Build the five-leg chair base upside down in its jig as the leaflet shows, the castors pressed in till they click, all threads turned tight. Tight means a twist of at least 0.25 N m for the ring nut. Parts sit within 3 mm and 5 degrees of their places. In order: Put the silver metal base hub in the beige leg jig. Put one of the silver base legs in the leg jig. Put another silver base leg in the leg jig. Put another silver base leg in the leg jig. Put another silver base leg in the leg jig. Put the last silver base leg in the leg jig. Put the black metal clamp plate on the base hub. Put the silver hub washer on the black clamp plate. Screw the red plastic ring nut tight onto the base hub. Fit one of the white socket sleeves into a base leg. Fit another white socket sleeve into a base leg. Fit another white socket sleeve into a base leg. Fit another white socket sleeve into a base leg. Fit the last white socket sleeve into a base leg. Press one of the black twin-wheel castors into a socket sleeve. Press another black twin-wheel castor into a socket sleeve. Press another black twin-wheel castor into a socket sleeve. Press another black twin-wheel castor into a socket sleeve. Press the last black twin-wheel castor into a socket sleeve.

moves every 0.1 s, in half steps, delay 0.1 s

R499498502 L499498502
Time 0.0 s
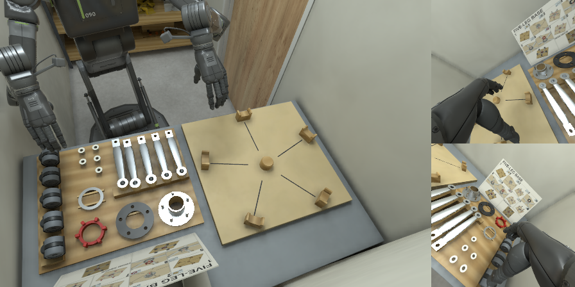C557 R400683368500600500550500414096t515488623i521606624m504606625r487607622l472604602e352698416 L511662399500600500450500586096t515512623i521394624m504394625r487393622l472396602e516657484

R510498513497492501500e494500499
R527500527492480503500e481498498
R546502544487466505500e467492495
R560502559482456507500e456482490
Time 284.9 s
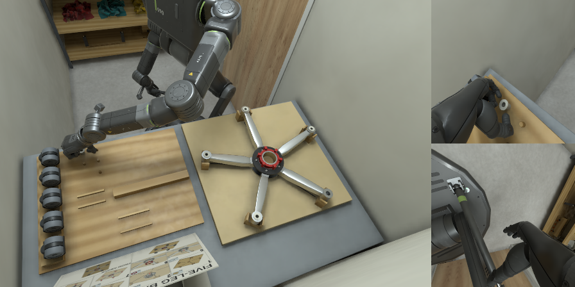C557 R453824540583554512447572544096t515488623i521606624m504606625r488607622l472604602e455713555 L401735380500600501600500499023t517480606i517426608m507457574r490460566l478461559e496656384

L500510500
L500504500
L500500500
hold
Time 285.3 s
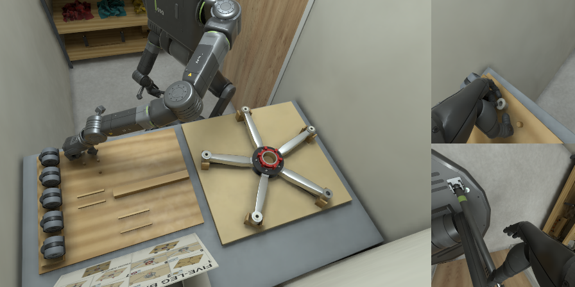C557 R454824541583554512447572544096t515488623i521606624m504606625r488607622l472604602e455713555 L401737380500600501600500499023t517480606i517426608m507457574r490460566l478461559e495657384

Lt500497500i500503500
Lt500495500i500505500
Li500505500
Lt500497500i500505500
Lt500498500i500505500
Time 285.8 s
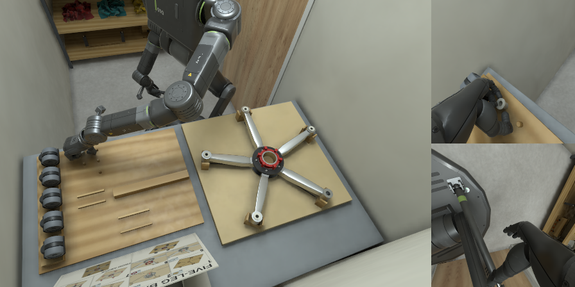C557 R454824541583554512447572544096t515488623i521606624m504606625r488607622l472604602e455713555 L401737380500600501600500499017t517476606i517431608m507457574r490460566l478461559e495657384

Li501505500
Lt501498500i501505500
Lt501497500i501505500
Lt500496500i500505500
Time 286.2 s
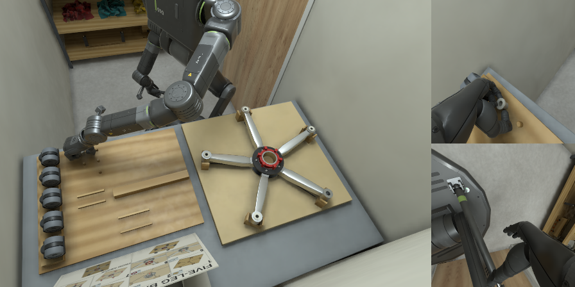C557 R454824541583554512447572544096t515488623i521606624m504606625r488607622l472604602e455713555 L401737380500600501600500499011t517473606i518437608m507457574r490460566l478461559e495657384

Lt500496500i500505500
Lt500496500i500500499
Lt500500499i500502498
Lt500498498i501505497m500500498r500500498l501500499
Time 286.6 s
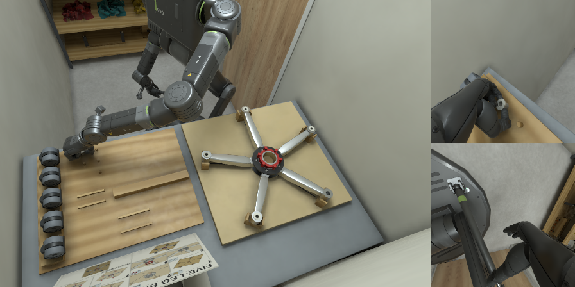C557 R453824541583554512447572544096t515488623i521606624m504606625r488607622l472604602e455713555 L401737380500600501600500499005t517469607i518440608m507457574r490460566l478461559e495657384

Lt501495497i502508497m500500497r500500497l501500497
L500498500m500500497r500500497
L503490499t500494498i501508497m500500497r500500497l501500497
L503480499t500494498i501509496m500500497r500500497
